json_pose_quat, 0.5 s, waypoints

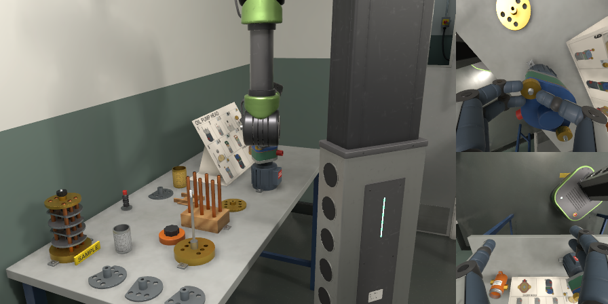R 435 -316 253, 0 0 -100, -77 64 0, 120, tips 0 -69 145, 12 68 147, -12 68 146. L 425 78 184, 2 0 -100, 99 13 2, 16, tips 0 14 127, 12 -21 131, -12 -16 129. Base. Camera -955 685 646, 90 -31 -30, -34 -94 -3
{"right": {"position": [0.435, -0.316, 0.253], "rotation": [0.002, -0.424, 0.906, 0.000], "gripper": 0.120, "thumb": [0.000, -0.069, 0.145], "index": [0.012, 0.068, 0.147], "middle": [-0.012, 0.068, 0.146]}, "left": {"position": [0.425, 0.078, 0.184], "rotation": [0.008, 0.658, 0.753, 0.003], "gripper": 0.016, "thumb": [0.000, 0.014, 0.127], "index": [0.012, -0.021, 0.131], "middle": [-0.012, -0.016, 0.129]}, "base": [0.000, 0.000, 0.000]}

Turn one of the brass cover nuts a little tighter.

{"right": {"position": [0.436, -0.316, 0.253], "index": [0.012, 0.067, 0.147]}, "left": {"position": [0.426, 0.085, 0.205], "rotation": [0.004, 0.660, 0.752, 0.002], "gripper": 0.043, "thumb": [0.000, 0.031, 0.129], "index": [0.012, -0.031, 0.131], "middle": [-0.012, -0.032, 0.130]}}
